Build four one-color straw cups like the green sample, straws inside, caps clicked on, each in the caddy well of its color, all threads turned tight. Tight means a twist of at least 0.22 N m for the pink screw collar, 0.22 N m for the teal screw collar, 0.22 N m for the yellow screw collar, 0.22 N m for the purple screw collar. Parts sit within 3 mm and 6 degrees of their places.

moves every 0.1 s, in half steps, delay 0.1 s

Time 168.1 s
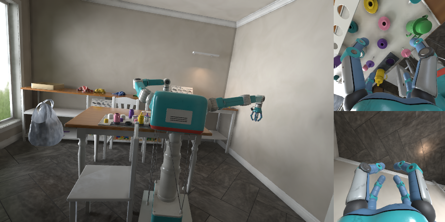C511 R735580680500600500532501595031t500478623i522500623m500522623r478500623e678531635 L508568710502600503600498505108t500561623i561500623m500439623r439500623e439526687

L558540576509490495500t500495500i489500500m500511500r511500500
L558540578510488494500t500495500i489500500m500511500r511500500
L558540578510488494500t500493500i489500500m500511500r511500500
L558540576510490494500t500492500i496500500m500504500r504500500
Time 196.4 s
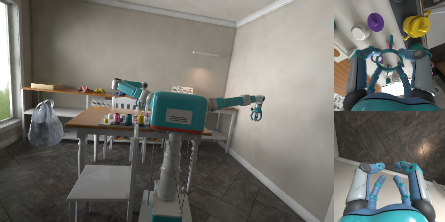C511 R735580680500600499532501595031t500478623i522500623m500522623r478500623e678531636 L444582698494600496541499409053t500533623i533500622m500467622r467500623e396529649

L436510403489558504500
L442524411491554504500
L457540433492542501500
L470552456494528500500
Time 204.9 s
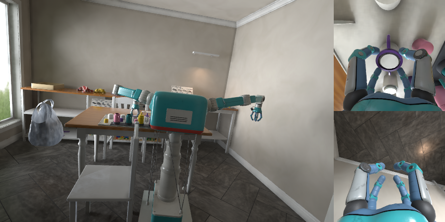C511 R735580680500600499532501595031t500478623i522500623m500522623r478500623e678531636 L431613720500600500579500438058t500535623i536500623m500464623r464500623e399543657

Lt500496499i494500499m500506499r506500499
Lt500488496i482500494m500519494r519500494
Lt500479492i471500488m500530488r530500487
Lt500477491i468500486m500533486r533500485
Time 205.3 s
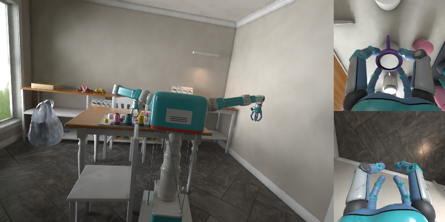C511 R735580680500600499532501595031t500478623i522500623m500522623r478500623e678531636 L431613720500600500579500438054t500533623i534500623m500465623r466500623e399543657

hold
hold
L499478498
L501456497
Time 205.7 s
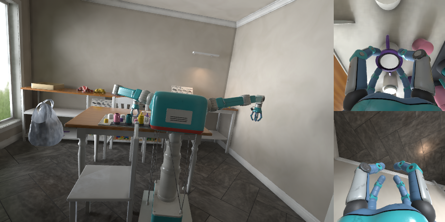C511 R735580680500600499532501595031t500478623i522500623m500522623r478500623e678531636 L431611720500600500579500438053t500533623i533500622m500466622r467500623e398543656

L508430493500504500500
L516412487498510501500
L533406474496520501500
L554414457497532503500
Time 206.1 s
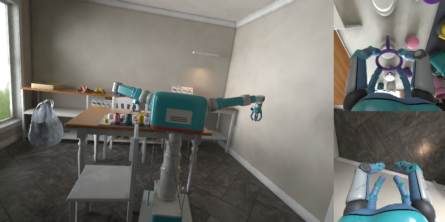C511 R735580680500600499532501595031t500478623i522500623m500522623r478500623e678531636 L434597718499600500575500434053t500533623i533500622m500466622r467500623e398538655

L573436444495546504500e508468503
L583460433493554505500
L591476430493556505500
L593486430491556505500
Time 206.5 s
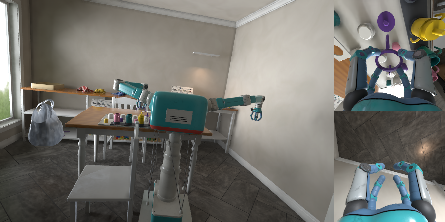C511 R735580680500600499532501595031t500478623i522500623m500522623r478500623e678531636 L450585705495600497547500412053t500533623i533500622m500466622r467500623e400531656

L593490430491558504500
L592492428490558502500
L588504429490556502500
L584518435490552502500e554510561
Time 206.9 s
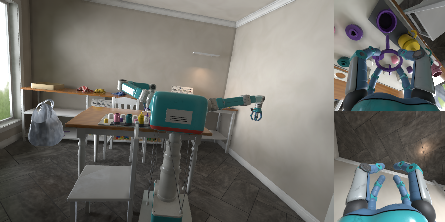C511 R735580680500600499532501595031t500478623i522500623m500522623r478500623e678531636 L470583689490599494505494400053t500533623i533500622m500466622r467500623e406531665

L565536451492538501500e550516551
L542550469494524500500
L519546484496512500500
L506532493
